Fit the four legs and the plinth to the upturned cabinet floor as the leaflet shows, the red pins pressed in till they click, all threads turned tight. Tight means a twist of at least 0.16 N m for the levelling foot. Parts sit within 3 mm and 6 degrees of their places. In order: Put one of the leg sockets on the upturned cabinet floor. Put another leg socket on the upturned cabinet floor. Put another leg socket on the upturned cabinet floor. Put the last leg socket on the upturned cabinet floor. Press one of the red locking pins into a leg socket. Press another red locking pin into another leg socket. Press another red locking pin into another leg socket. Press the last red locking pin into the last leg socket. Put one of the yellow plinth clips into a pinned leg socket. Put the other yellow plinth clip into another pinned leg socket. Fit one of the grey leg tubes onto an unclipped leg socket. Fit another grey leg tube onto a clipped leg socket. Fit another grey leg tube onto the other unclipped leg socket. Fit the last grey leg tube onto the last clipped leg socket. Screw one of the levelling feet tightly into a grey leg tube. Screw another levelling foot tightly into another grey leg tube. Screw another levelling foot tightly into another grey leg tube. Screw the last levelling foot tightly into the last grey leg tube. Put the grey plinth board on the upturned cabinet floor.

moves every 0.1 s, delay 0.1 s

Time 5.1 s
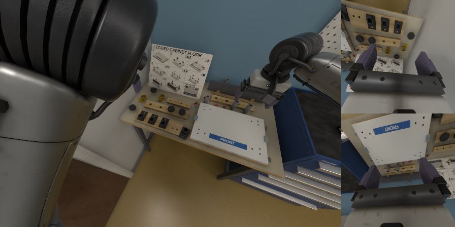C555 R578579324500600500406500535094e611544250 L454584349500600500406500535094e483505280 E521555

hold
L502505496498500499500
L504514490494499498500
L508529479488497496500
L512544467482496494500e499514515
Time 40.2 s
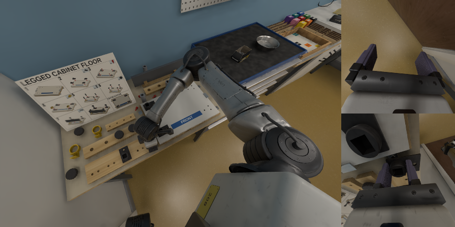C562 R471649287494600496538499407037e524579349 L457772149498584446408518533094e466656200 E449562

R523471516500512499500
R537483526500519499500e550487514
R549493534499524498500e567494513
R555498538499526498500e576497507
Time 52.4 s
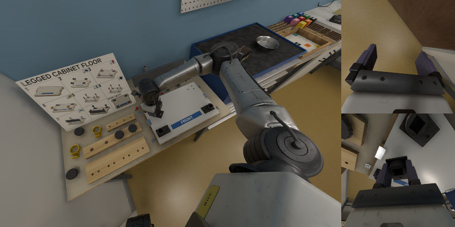C562 R476637329499600500544500590037e555577355 L457772149498584446408518533094e466656199 E449562

R522496535500545499500
R522496536500545499500
R522496536500544500500
R522496536500544500500
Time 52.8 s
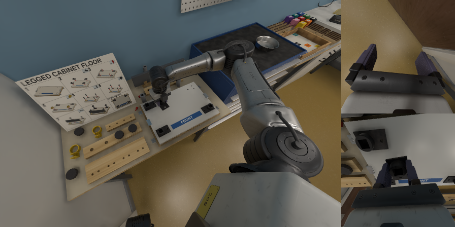C562 R485635343500600500586500550037e564576355 L457772149498584446408518533094e466656199 E449562

R522496535500544500500
R522496536500544500500
R521496536500544500500e517494497
R521496536500544500500
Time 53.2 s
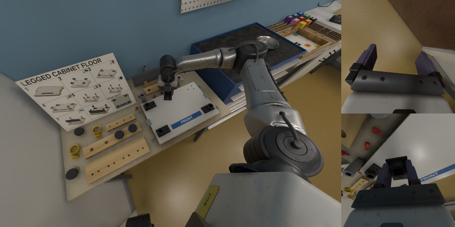C562 R495634360500600500598500479037e577574353 L457772149498584446408518533094e466656199 E449562

R521496535500543500500
R520497532500540499500
R515498524500530499500
R509498515500519500500
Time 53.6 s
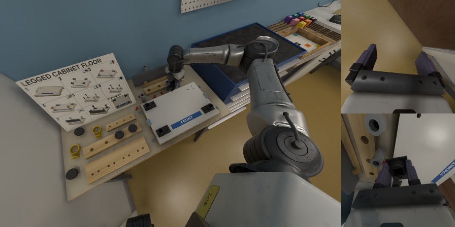C562 R503632373500600500573500431037e581574352 L457772149498584446408518533094e466656199 E449562

R504499507501509500500
hold
R500500500500500500500
hold
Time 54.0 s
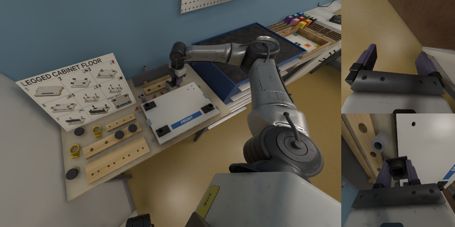C562 R505632377500600500559500420037e582574352 L457772149498584446408518533094e466656199 E449562

B500500499
B500500489
B500500472
B500500457
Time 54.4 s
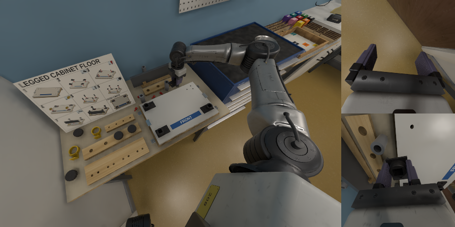C562 R507632377500600500559500419037e582574352 L456772149497584446408518534094e466656199 E449562

B500500455
B500500465
B500500483
hold
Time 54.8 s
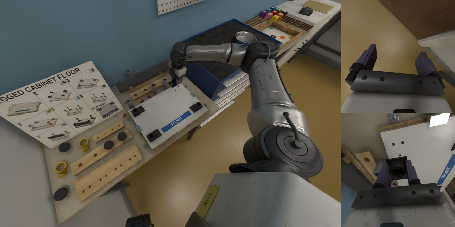C562 R512632377500600500558500419037e587574351 L460773150497584446408519535094e470656199 E449562

hold
hold
hold
R500500500
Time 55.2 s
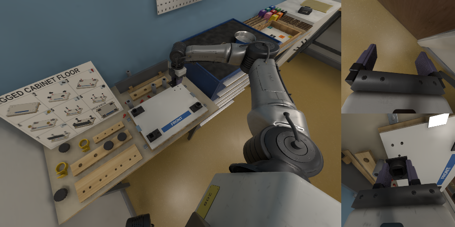C562 R510632377500600500559500419037e587574351 L461773149497584446408518534094e470656199 E449562

hold
hold
hold
hold
R501507500
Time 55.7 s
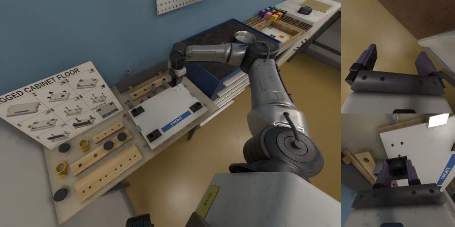C562 R510632377500600500559500419037e587574351 L461773149497584446408518534094e470656199 E449562

R501514499
R501518499
R501516500
R501510500
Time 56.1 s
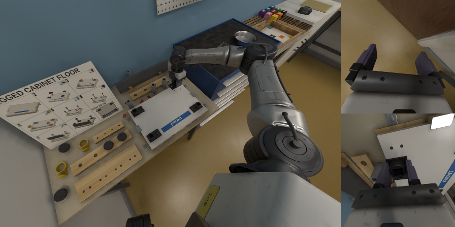C562 R511639376500600500559500419037e587576351 L461773149497584446408518534094e470656199 E449562

R501503500
hold
hold
R502502502
R505504504
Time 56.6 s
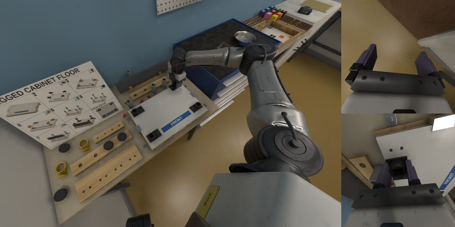C562 R511640376500600500559500419037e587576351 L461773149497584446408518534094e470656199 E449562

R509507506
R511509507
R509510507
R506509505500501500500
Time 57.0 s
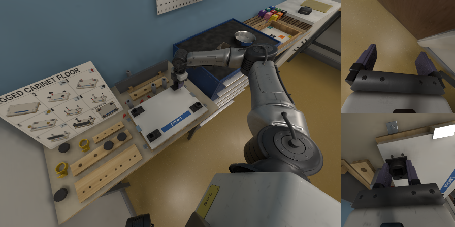C562 R514642379500600500559500419037e588577351 L461773149497584446408518534094e470656199 E449562

R503508503
R501505501
R500502500
hold
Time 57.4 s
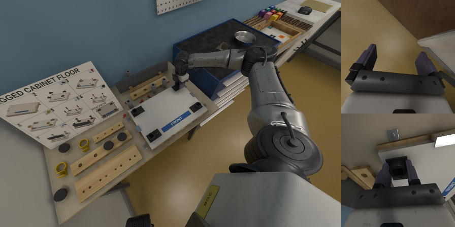C562 R516646380500600500558500419037e589578350 L461773149497584446408518534094e470656199 E449562

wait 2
R499501499500499500500
R499502499
R500503500
R500504500
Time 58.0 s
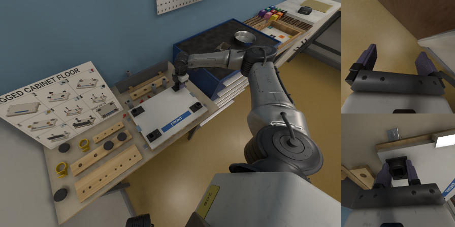C562 R516646380500600500559500419037e589578350 L461773149497584446408518534094e470656199 E449562

R500505500
R500505500
R500505500
R500505500
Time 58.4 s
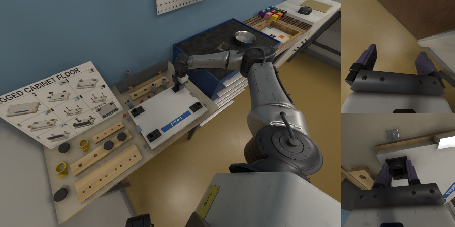C562 R516648380500600500559500419037e588578351 L461773149497584446408518534094e470656199 E449562

R500504500
R500505500
R500507500
R501508500
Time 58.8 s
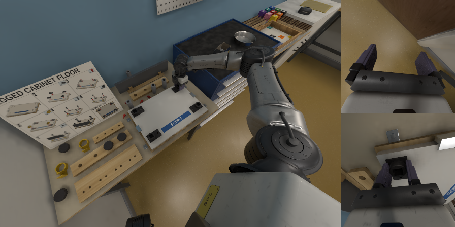C562 R516649380500600500559500419037e588579350 L461773149497584446408518534094e470656199 E449562

R500500499
hold
hold
hold
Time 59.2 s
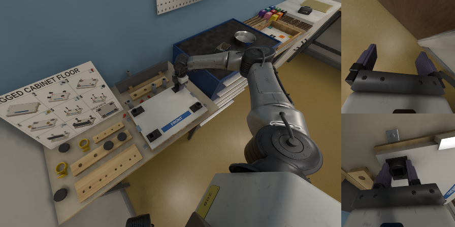C562 R516649380500600500559500419037e588579351 L461773149497584446408518534094e470656199 E449562

hold
hold
R500500500500500500510
hold
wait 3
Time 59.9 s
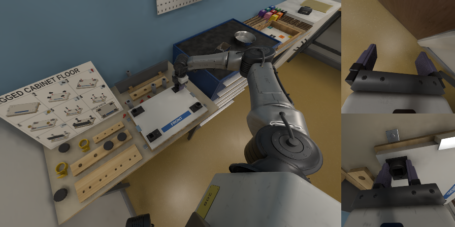C562 R516649380500600500559500419039e588579351 L461773149497584446408518534094e470656199 E449562

hold
hold
R500495500
R500488500
R499475500500498501500
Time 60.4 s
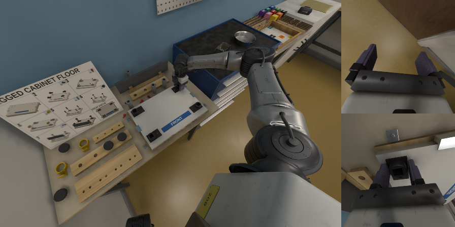C562 R516648380500600500559500419047e588578350 L461773149497584446408518534094e470656199 E449562

R496463499501494501500
R489463497503484502500
R480473494505472504500
R474486491506463505500
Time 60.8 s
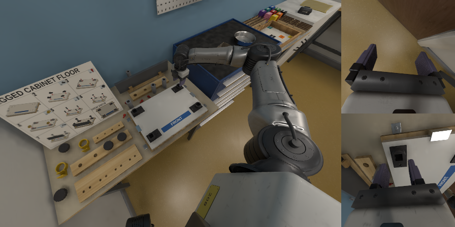C562 R513635379498600502568503426047e590575350 L461773149497584446408519534094e470656199 E449562

R470494490507458506500
R469499490507457507500e489501503
R468500489507456507500e489500503
R469500489508456506500e488500503
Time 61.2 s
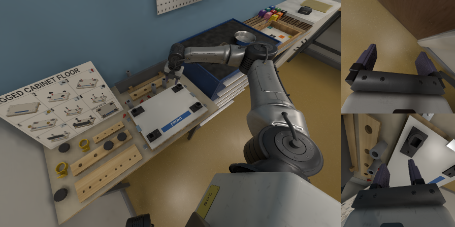C562 R501631375486599507596515477047e586575351 L461773149497584446408519534094e470656199 E449562

R468500488508456507500
R468499488508456507500
R469499488508456507500
R469499488508456506500
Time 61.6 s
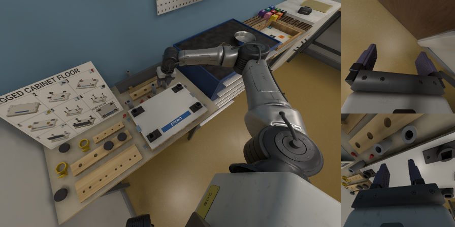C562 R488632370473596505588523541047e580576353 L461773149497584446408518534094e470656199 E449562

R469500488507455506500
R469500487507455507500
R470499487508456507500e477503502
R471499487508456507500e473501502
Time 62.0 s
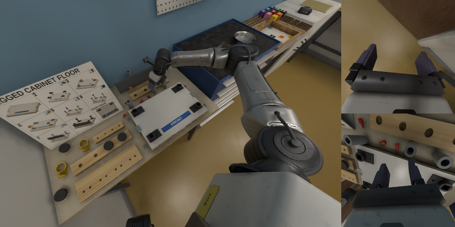C562 R473631364463593492534521592047e569579354 L460773149497584446408518534094e470657199 E449562

R471499488508455507500e470503501
R471501487508455507500e469509499
R471503487508456506500e465508498
R473512488507460506500
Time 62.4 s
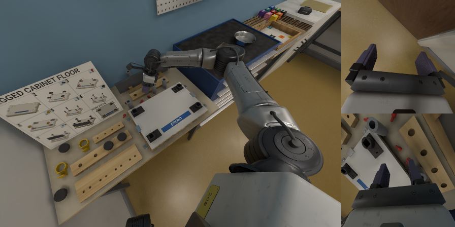C562 R462631360463591480477512597047e559581354 L461773149497584446408518534094e470656199 E449562

R477524490506465506500
R485529493505475504500
R493526496503487502500
R498516499501495501500
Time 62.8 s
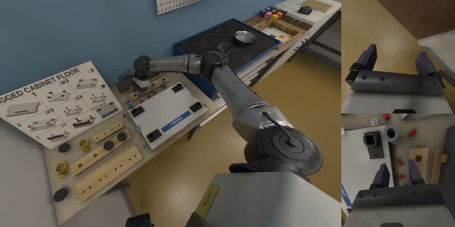C562 R452639355469590471433501574047e546586352 L460772149497584446408518534094e470656199 E449562

hold
hold
hold
R500500500500500500476
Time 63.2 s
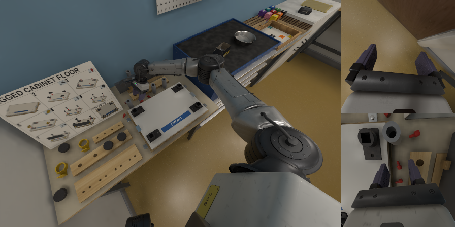C562 R452643355469590470429500571047e545588351 L460772149497584446408518534094e470656199 E449562

R500501500500501500500
R500503500500502500500
R501505500500502500500
R501506500500502500500
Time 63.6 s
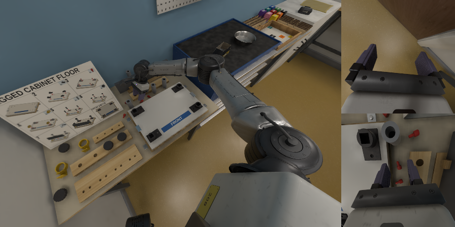C562 R452644355469590471431500572038e545588351 L461772149497584446408518534094e470656199 E449562

R500506500500503500500
R500506500500503500500
R500506500500503500500
R500506500500503500500
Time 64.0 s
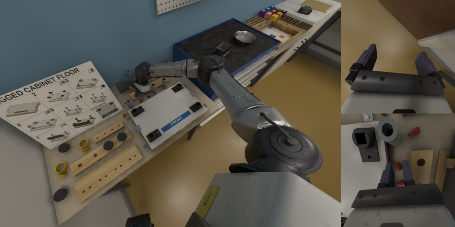C562 R452646355468590472433500575023e545589351 L461772149497584446408518534094e470656199 E449562

R500505500500503499500
R500505500500502499500
R499505500500502500500
R500505500
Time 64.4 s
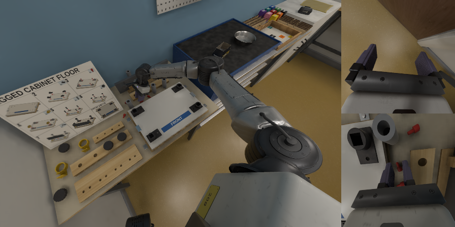C562 R452649355468591473436500577023e545590351 L461772149497584446408518534094e470656199 E449562

R500504500500501500500
R500504500
R500505500
R500506500
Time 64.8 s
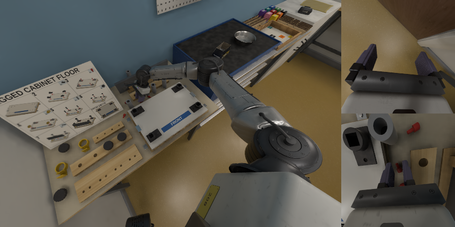C562 R452651355467591473437500578023e545591351 L461772149497584446408518534094e470656199 E449562

R500506500
R500505500
R500505500
R500506500
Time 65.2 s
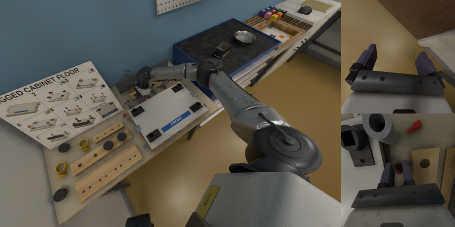C562 R452653355467591473437500578023e545592350 L461772149497584446408518534094e470656199 E449562

R500506500
R500505500
R500503500
hold
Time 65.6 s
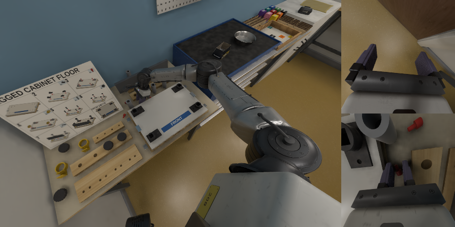C562 R452655355467591473437500578023e544593350 L461772149497584446408518534094e470656199 E449562

hold
R500500500500500500497
R500500500500500500496
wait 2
R500500500500500500497
